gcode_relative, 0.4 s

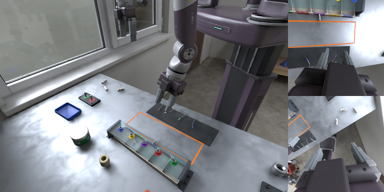R 463 -145 292, 1 0 -100, 29 -96 0, 94. L 389 146 90, 30 -2 -95, 42 -90 15, 47. Camera 568 603 484, -18 -79 -58, -97 25 -4

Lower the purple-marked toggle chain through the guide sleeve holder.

T1 G91 G1 X0.1 Y-0.3 Z-0.1
T2 G91 G1 X-64.7 Y-43.7 Z-25.0 A-0.2 B10.9 C4.5 S46.6
